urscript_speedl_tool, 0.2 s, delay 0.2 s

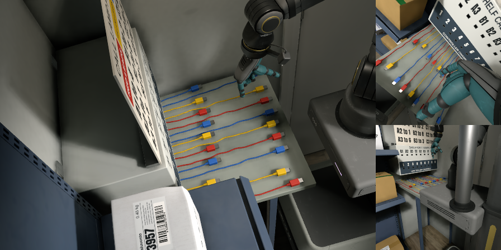R 47 782 591, 41 91 10, -88 42 -21, 61, tips 13 -11 103, 13 89 104, 5 36 63. Base. Camera 1883, -14 84 53, 99 17 0

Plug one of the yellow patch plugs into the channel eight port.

speedl(in_tool([0.039, 0.050, 0.016, 0.03, -0.10, -0.34]), a=5)
rq_move(100)
set_thumb([0.001, 0.049, 0.005])
set_index([-0.004, -0.046, 0.003])
set_middle([0.000, 0.000, 0.000])
set_base([0.000, 0.000, 0.00])
